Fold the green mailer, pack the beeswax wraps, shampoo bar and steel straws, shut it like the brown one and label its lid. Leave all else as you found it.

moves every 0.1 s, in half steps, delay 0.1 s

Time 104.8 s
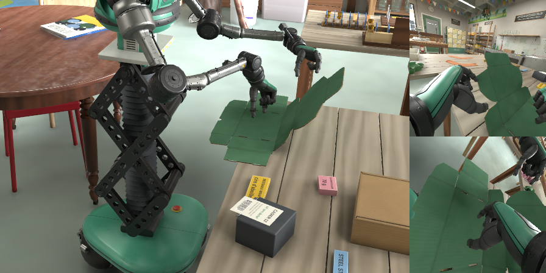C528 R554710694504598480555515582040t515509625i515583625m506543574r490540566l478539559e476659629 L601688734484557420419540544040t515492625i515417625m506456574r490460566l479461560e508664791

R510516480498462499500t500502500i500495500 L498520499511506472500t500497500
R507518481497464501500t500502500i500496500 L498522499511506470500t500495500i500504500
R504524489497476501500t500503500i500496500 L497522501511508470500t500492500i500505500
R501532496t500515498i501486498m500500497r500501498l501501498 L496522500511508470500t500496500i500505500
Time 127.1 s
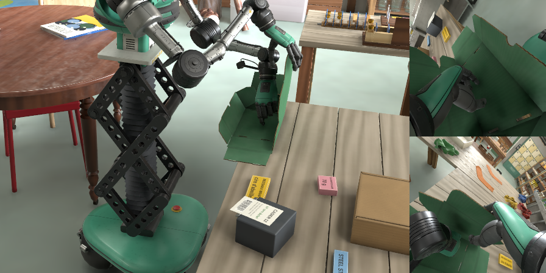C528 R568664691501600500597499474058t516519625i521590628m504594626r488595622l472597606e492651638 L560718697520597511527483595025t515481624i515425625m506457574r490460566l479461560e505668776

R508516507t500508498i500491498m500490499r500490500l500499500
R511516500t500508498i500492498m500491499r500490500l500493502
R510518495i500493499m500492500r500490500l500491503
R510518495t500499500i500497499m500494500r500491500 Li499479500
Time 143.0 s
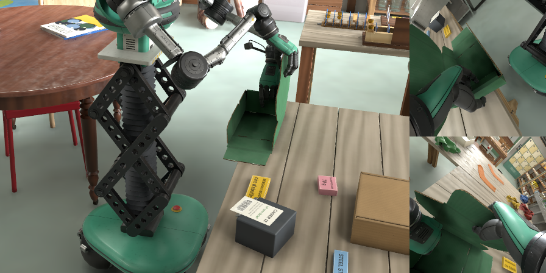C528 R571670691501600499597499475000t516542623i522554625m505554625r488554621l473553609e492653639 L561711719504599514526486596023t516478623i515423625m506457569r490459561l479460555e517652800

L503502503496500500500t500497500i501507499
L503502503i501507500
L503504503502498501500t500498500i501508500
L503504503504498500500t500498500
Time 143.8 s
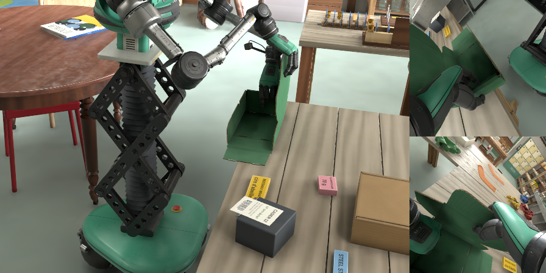C528 R571670691501600499597499475000t517542623i521554625m505554625r489554621l474553609e492653639 L561712720504599513526486596014t516472623i516429625m506456568r490459561l479460555e517652800

Lt500498500i501507499
Lt500497500i501508499
hold
hold
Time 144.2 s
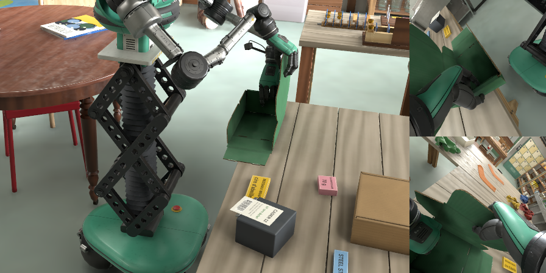C528 R571670691501600499597499475000t517542623i521554625m505554625r489554621l474553609e492653639 L561712720504599513526486596011t515470623i516431625m506456568r490459561l479460555e517652800

L503502503502498501500t500495499i500509498l500500501
L503500503503498499500t501494499i501510498m500500502
L503500503503500499500t500492498i501511497
L503500503t501491497i502511497m500500501
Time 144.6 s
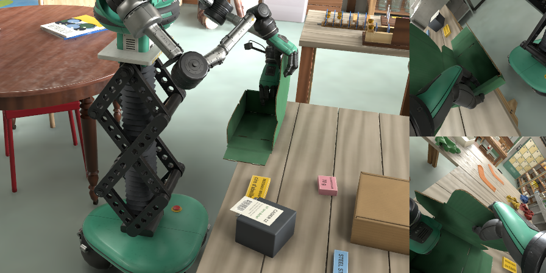C528 R571670691501600499597499475000t516542623i521554625m505554625r489554621l474553609e492653639 L561712720504599515525485596008t515468624i515434625m506456568r490459561l479460556e517652800

Lt501490497i502512497
Lt501489497i502513497
Lt501488496i502514496l500500499
Lt501487496i502515495
Lt501485495i502517495m500500499
Lt501484495
L503496503497500501500t502483494i503518494r500500499
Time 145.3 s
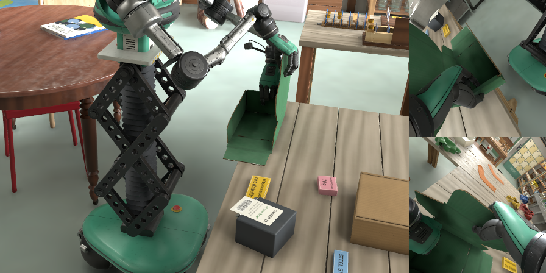C528 R571670692501600499597499475000t517542623i521554625m505554625r489554621l474553609e492653639 L561711720504599515526484595006t515467623i515436625m506456568r490459561l479460555e517652800

L503490503495500502500t502482494i503519494
L503486503493500502500t502481493i503521492
L502484505493498502500t502480493i503522492
L502482505493498502500t502479492i504524491l500500499
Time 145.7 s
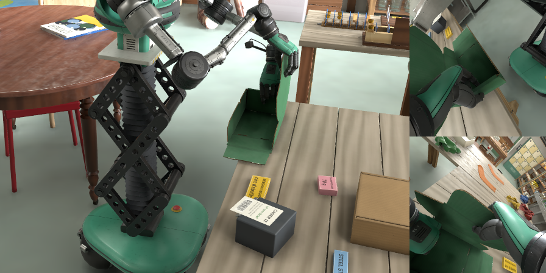C528 R571670692501600499597499475000t517542623i521554625m505554625r489554621l474553609e492653639 L561710720503599511526488596005t515466623i515436625m507456568r490459560l479460555e517652801

L501482503493500502500t502478491i504524491m500500499r499499499
L502488501494500500500t503476490i505525490
Lt503475490i505526490
L500500500500500500500t502475489i502528488r500500499
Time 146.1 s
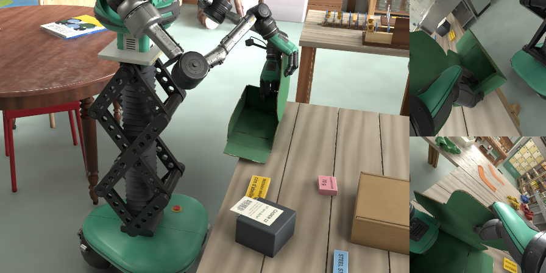C528 R571671692501600499597499475000t517542623i521554625m505554625r489554621l474553609e492653639 L562708721502600507526492596004t518466624i522437626m507456567r490458560l478460554e516651803

L498508499502500501500t499473488m500500499
L501514498t502472487i502527487l501500499
Rt506535480i498478488l499499499 L503516497503500499500t503471486i503528487
L503512497t504469485r500499499l500499499
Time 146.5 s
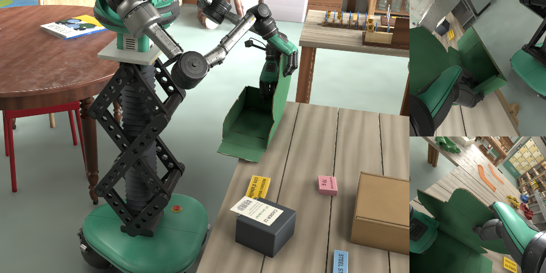C528 R571670692500600499597499474000t517542623i521554625m505554625r489553621l474553609e492653639 L561710721502600508526492596003t515466624i516440624m507455565r490459559l479460553e516652803

hold
Lt504467484i504525488m500500501
Lt504466483i504525487r500500499
Lt504469485i504522489m500501501
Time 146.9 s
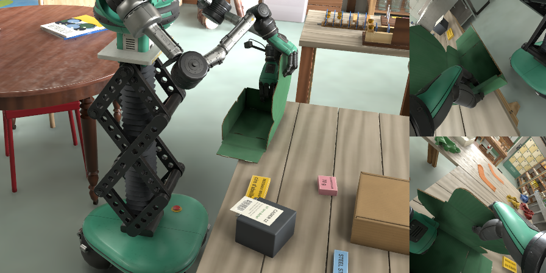C528 R571670692500600499597499474000t517542623i522554625m505554625r489553620l473552608e492653639 L561711721503600509526490596001t516465623i517445623m507455563r490458558l478459553e516652802

L505504493502500501500t501485495i501509496m500501501
L504506491504500500500t500501500i500497501m500500501r500500501
Ri497479489l501500500 L504508491506498500500t500501500i500496501
L502508490509498499500t499501500i500495501
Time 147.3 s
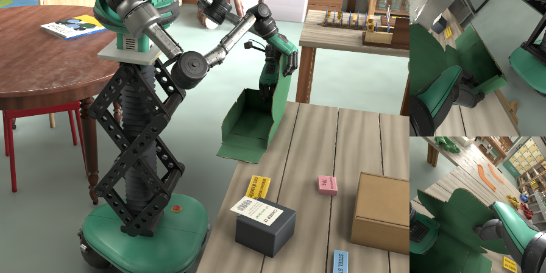C528 R571670692500600499597499474000t517542623i522554625m505554625r489553620l473552608e492653639 L561711721504599512526488596003t517468624i517445623m507455564r490458558l478459553e516652802

L501504492507500498500t499500499i500496500
Lt499501499i500495500
Lt499508499i499489501m500502504r500501503l501502502
Lt498503500i498494502m499502509r500502508l501502507
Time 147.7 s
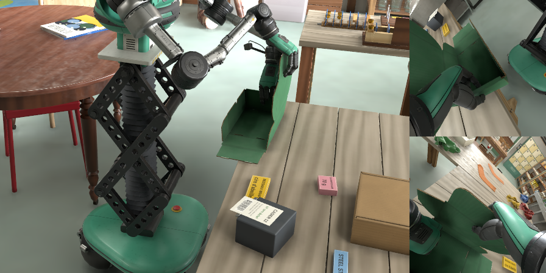C528 R571670691500600499597499474000t517542623i522554625m505554625r489553620l473553608e492653639 L561712720505599516525484595010t516472624i517439624m507454564r490458559l478459553e517652800

Lt499501501i498499502m499501509
Lt500500501i499502501
Li500506500m500500502r500500501
Li501507500
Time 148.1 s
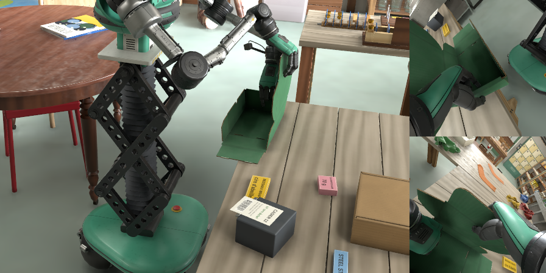C528 R571670691500600499597499474000t517542623i522554625m505554625r489553620l473553608e492653639 L561712720505599516525484595015t515475624i515435626m506456574r490460566l479461560e517652800

Li501507500
Li501506500
Li501507500
Li501506500
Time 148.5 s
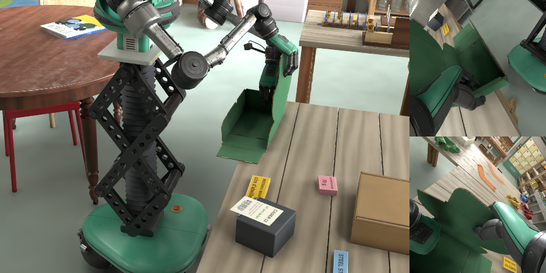C528 R571670691500600499597499474000t517542623i522554625m505554625r489553620l473553608e492653639 L561712720505599516525484595010t515475624i516443626m506457574r490460566l479461560e517652800

Lt500491499i501508497r500500499
Lt500498500i500501500
Lt500494500i500499500
Lt501485496i502515494m500500499r500500499l500500499
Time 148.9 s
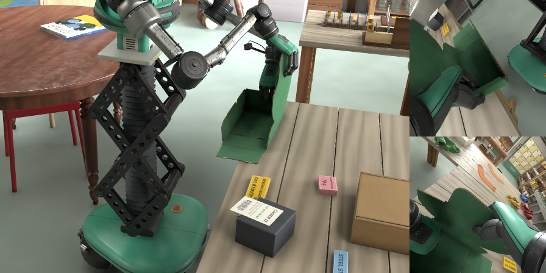C528 R571670691500600499597499474000t517542623i522554625m505554625r489553620l473553608e492653639 L561712720505599516525484595005t515473624i517448626m506457574r490460566l479461560e517652800

Lt503468487i506531482m500500497r500500497l500500497
Lt506457477i509538472
Lm500500497r500500497l501500497
Lt506456477i509539472m500500497r500500497
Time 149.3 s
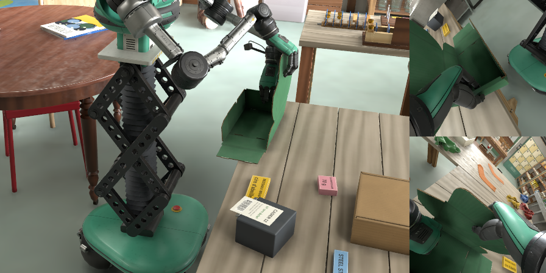C528 R571670691500600499597499474000t517542623i522554625m505554625r489553620l473553608e492653639 L561712720505599515525484595000t515470624i517452624m506456571r490460563l479461557e517652800

Lm500500497l501499498
Lt506457477m500500497r500500497l500499498
hold
Li510540471m500500497r500499497l500500498
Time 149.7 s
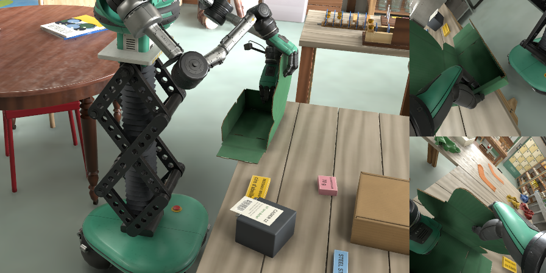C528 R571670691500600499597499474000t517542623i522554625m505554625r489553620l473553608e492653639 L561712720504599515525484595000t515469624i517451625m506456568r490460560l479460554e517652800

hold
L500502500495500502500t505464483i508534478m500500497l500499498
L501504503488500504500t503469487i506530483m500500497r500499499
L502508505485500505500t503472489i505526486
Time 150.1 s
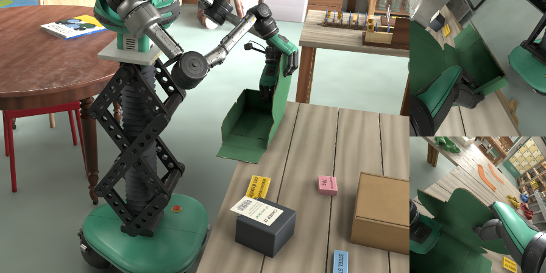C528 R571670691500600499597499474000t517542623i522554625m505554625r489553620l473553608e492653639 L561712720504599513525487596001t515469624i517452625m506456565r490459557l479459552e517652800

L502510505485500505500t503475491i505523488m500499498r499499499l500499499
L502514507483500504500t503477492i504521490r499499499
L503516510483500506500i504519490
L501518509487500506500t502478493i504519491r500499499
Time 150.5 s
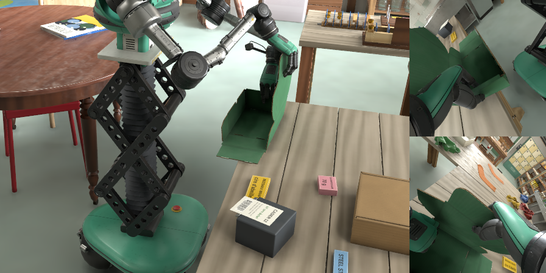C528 R571670691501600499597499474000t517542623i522554625m505554625r489553620l473553608e492653639 L561712720501600501526499597002t515470624i517452625m506454562r490458556l478458551e515653802

L502518507t502479493i504518491
Lt502480494i503518492r500499500
Li503517492
hold
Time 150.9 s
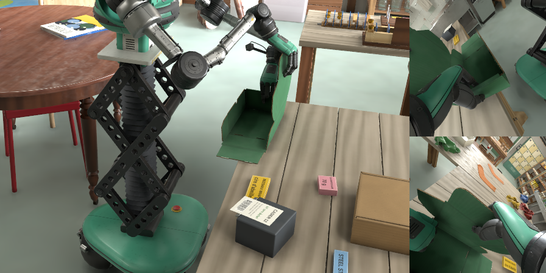C528 R571670691501600499597499474000t517542623i522554625m505554625r489553620l473553608e492653639 L561712720500600497526503597003t515470624i517452625m506453561r490457556l478458551e514653803

Rt504535480i497478488l499500500
Lt502481494i502516493
Lt502484496i502512495
L502522507t501487497i501510496
Ri498477487r500494497 L500524506t501488497i498509496
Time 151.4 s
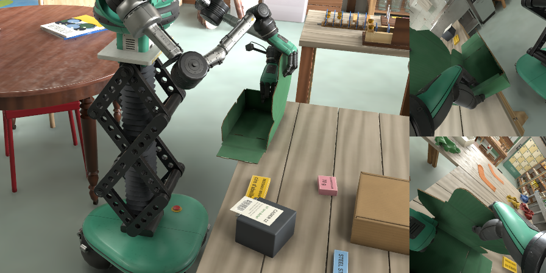C528 R571670692501600499597499474000t517542623i521554625m505554625r489553620l472553608e492653639 L562712720500600497526503597003t516471624i522452625m506453561r490457556l478458551e514653803

L499524508t500489497i497508497m500501502
L501526509i500507497
Lt500489498i501506498
hold
Lt501489498i501505498
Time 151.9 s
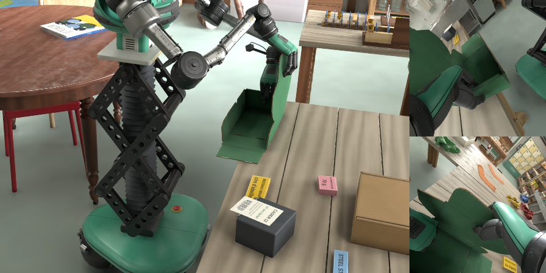C528 R571670692501600499597499474000t517542623i522554625m505554625r488553620l472553608e492653639 L561712720500600497526503597004t515472625i517453624m506454560r490457556l478458551e514654802

hold
Lm500501504l500500501
Lt501490497r500500501
hold
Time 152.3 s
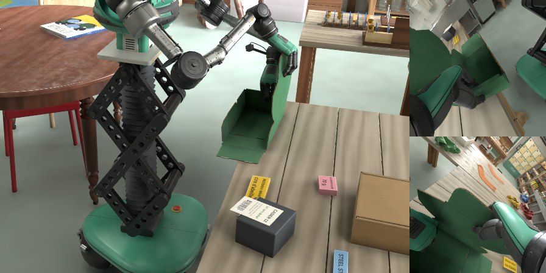C528 R571670692501600499597499474000t517542623i522554625m505554625r488553620l472553608e492653639 L561712720500600497526503597004t515473625i518453624m506454560r490457556l478458551e514654802

Rt504531483i497480489m499490494 Ll501501500
R503508499t501515494i499491496m500496498r500497499 Ll501501500
R503504499t500499500i499500500m501500500r500501500
R503504499i499501500m501501500r500501500l500501500
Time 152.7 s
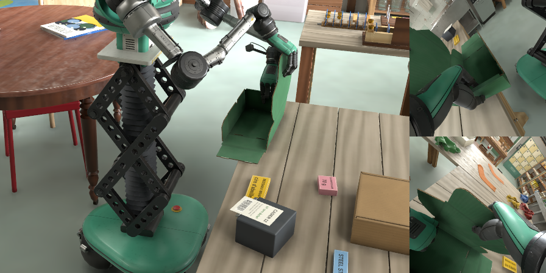C528 R571670692500600499597499474000t517542624i522555625m505554625r488553621l472553608e492653639 L561712720500600497526503597004t515473624i518453624m506454560r490457557l478459552e514654802

Rt500499500i500501500m500502500r500502500l500502500
Rt500499500i500502500m500502500r500502500l500503500
Rt500497500i500503500m501503500r500504500l500505500
Rt499488500i500510500m500509500r500510500l499509501
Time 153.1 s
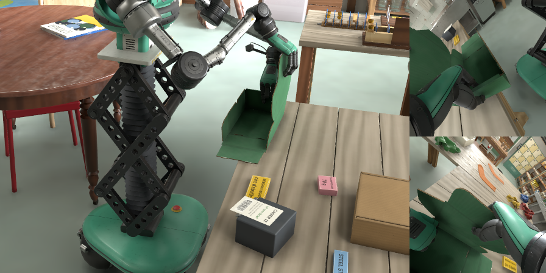C528 R571670692500600499597500474003t517539624i522557625m505557625r488556621l473555608e492653639 L561712720500600497526503597004t515473624i518453624m506454560r490457557l478459552e514654803

R503504499t499486500i500512500m499512500r500510500l499513501
R495490474t499489500i499509500m499510500r500511501
R485472443t499499500i499500500m499501500r499502501l501504500e480492450
R477464419t499496500i499502500m499503500r499505501l501506500
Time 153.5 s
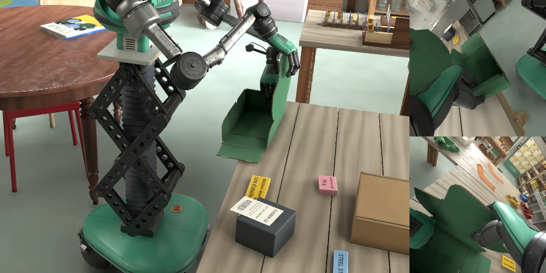C528 R569669688500600499597500474028t516526624i521569625m505569625r488568621l472568609e491653638 L561712720500600497526503597004t515473624i518453624m506454560r490457557l478459552e514654803

R473468407t500499500i500501500m499501500r500501500l501503500
R472472404t500493500i500507500m500507500r500507500l500508500
R474474405t500498500i500502500m500501500r500502500l500502500
R471486406498494499500t500494500i500506500m500506500r500506500l500506500
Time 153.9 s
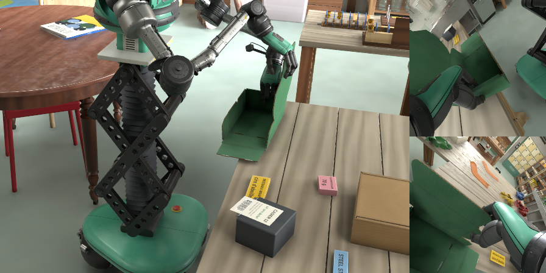C528 R563662669501600500597499474035t515522624i521572625m504572625r487572622l473575609e483651624 L561712720500600497526503597004t515473624i518453624m506455560r490457557l478459552e513654803

R469500407495486496500t500494500i500505500m500505500r500505500l500505500
R466516408494478493500m500505500
R466524408493474491500r500502500
R475520435494480493500
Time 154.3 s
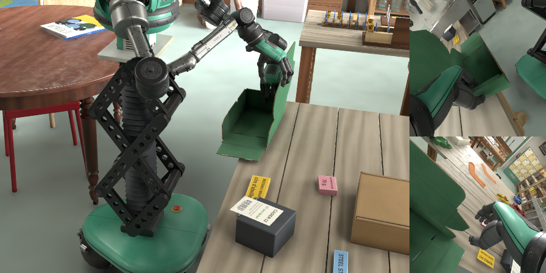C528 R556663649505600497599495486046t515516624i521577625m504577625r487578622l473580609e467648610 L561712720500600496526504597004t515473624i518453624m506455560r490457557l478459552e513654803

R491508473
hold
hold
hold
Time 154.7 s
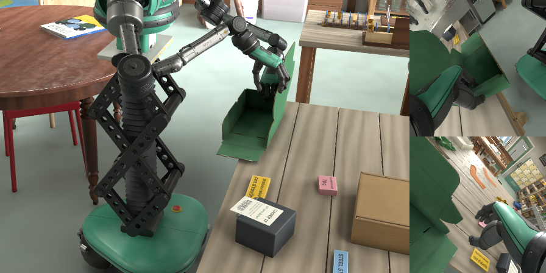C528 R553664643507600495599492492047t515516624i521577625m504578625r487578622l473580609e456644604 L561712720500600496526503597004t515473624i518453624m506455560r490457557l478459552e513654803

hold
Ri500501500
Rt500496501i499506501m500493497r500498499
Rt500486502i497516502m501478485r501483492l501490499
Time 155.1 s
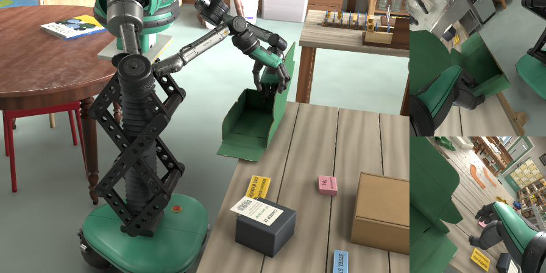C528 R553664643507600495599492492047t515516624i521578625m504577625r487578622l473580609e456644604 L561712720500600497526503597004t515473624i518453624m506455560r490457557l478459552e513654803

Rt500478500i495520500m502469466r502467474l504472489
Rt500478498i495520497m502477459r502468456l506462469
Ri497512497m501490468r503483457l505473456
Rm500497488
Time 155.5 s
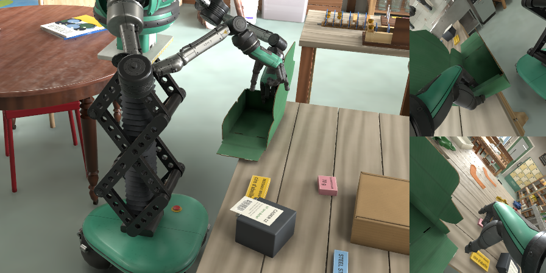C528 R553664643507600495599492492068t515491624i516603625m506545584r490541584l478543586e456644604 L561712720500600496526503597004t515473624i518453624m506455560r490457557l478459552e513654803

Rm500499494
hold
R503510499498496499500r500500498l500500498 Lt500493499i500503499m500500502
R499538491494482493500e466488487 L499520508t500499500i500501500m500500501
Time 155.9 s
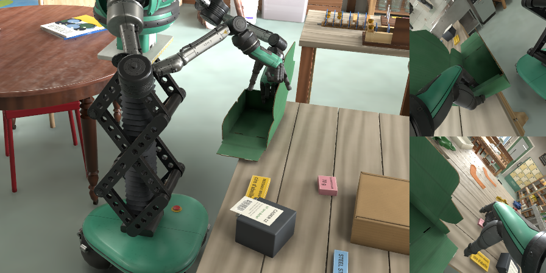C528 R553664643507600495599492492071t515488623i515605624m506543575r490540567l479538563e456644604 L561712720500600496526503597004t515473624i518453624m506455559r490457557l478459552e513654803

R497566484489470489500l500500498e446480480 L500518506t500501500i500499500
R494576483488466487500 Lt500501500
R494578483490464488500l500500499 Lt500502500i500498501m500500502
R494578483490464488500 Li499496501m500500502
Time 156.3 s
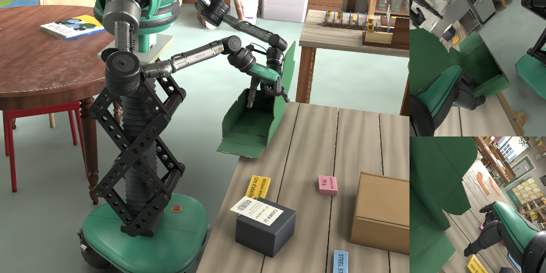C528 R553677640516598490598485514072t515488623i515606624m506543574r490540566l479538561e447641601 L562713720500600497526503597006t515475625i518453624m506455558r490457557l478459552e513654803

R494576483490466488500 Lt500506500i498487502m500501504r500502502l500501502
R494576483490466486500 Lt500509500i497473501m500500509r500502504l500501504
R494576481490464486500 L499502508503500499500t500507500i497472500m500501517r500501503l500501503
R494578481488464487500 L497466507508500496500t500502500i499487499m500500515r500501508l501502503e508480518
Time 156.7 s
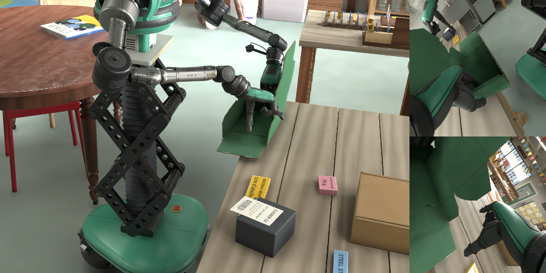C528 R552694636529595489589478540072t515488623i515606624m506543574r490540566l479538560e440638599 L562712720500600497526503597022t515482625i515436627m506455560r490459559l478460554e513654803

R497574484490466488500 L495436502514502492500t500496500i500502499m500501516r500501506l501502503
R499564497492472488500 L491424490518502485500m500499509
R502550511493478491500 L485436477524502481500t500495500m500500501
R507534537 L479462464527502478500t500496500m500500498l500499501
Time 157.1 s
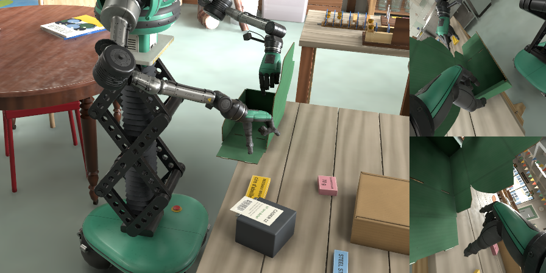C528 R552708634539591489576475560072t515488623i515606624m506543574r490540566l479538560e442636599 L560700720508599507527491596021t515480625i515432625m506456578r490460566l479462558e516649806

R512518547 L477490453525502479500t500495500
R508508535500500500500 L478528445515502489500m500500498l500499501
L483560449506502496500l500500501
L490586471
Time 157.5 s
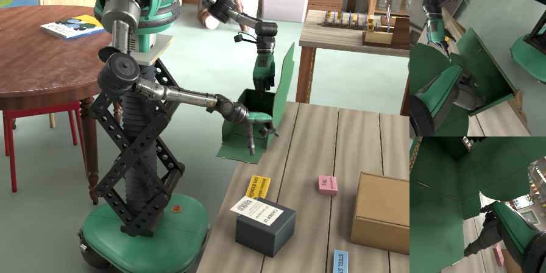C528 R554712642541591490573474563072t515488623i515606624m506543574r490540566l479538560e444642602 L556701710520596522526474593015t515475625i515433625m507456575r490460566l478461559e520649798

L495590492
L499570502
L497546501
L499524502
